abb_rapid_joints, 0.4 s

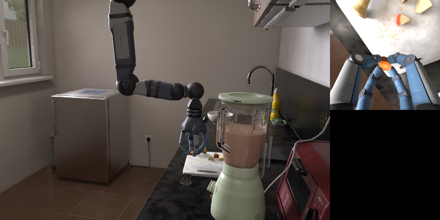R joints 41 -3 96 -4 -93 81, 216 -184 865, 0 0 -100, -48 -88 0, 25, tips 0 -22 146, 19 0 146, 0 19 145, -18 0 146. Torso joints 550. Base. Camera -566 -1031 1271, 59 78 -20, 80 -60 1
MoveAbsJ [41.2,-3.3,96.3,-3.6,-92.9,80.9], vmax, fine, tool0;
g_MoveTo 24.8;
Set_thumb [0.0,-21.6,145.9];
Set_index [18.7,-0.5,145.6];
Set_middle [0.4,19.3,145.5];
Set_ring [-18.5,-0.3,146.1];
Set_torso [549.5];
Set_base [0.0,0.0,0.0];

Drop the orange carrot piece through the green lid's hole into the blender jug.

MoveAbsJ [41.5,-3.1,94.8,-5.1,-91.6,82.0], vmax, fine, tool0;
g_MoveTo 10.2;
Set_thumb [0.0,-14.1,142.6];
Set_index [7.6,0.0,140.4];
Set_middle [-0.6,9.3,141.5];
Set_ring [-6.0,-0.2,140.5];
Set_torso [593.3];
